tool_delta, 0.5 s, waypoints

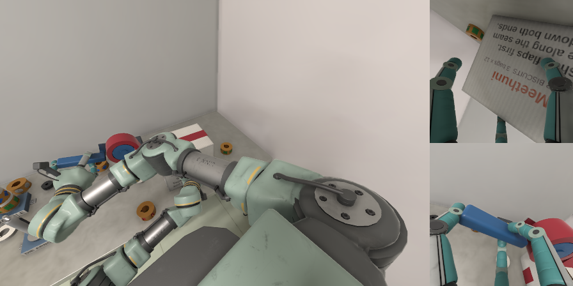R -448 425 366, -38 15 91, 92 15 36, 65, tips 0 -76 146, 10 17 147, -22 14 149. L -77 561 457, 1 35 94, -57 77 -28, 142, tips 0 82 147, 71 -41 146, -71 -41 147. Base. Head -41 43. Camera 1483, 0 69 73, 100 0 0

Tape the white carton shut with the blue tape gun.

R473508505500500497485t498518504i478479483m539491477 L503508503497502498491t500500500i500501500m520522507 B500500500
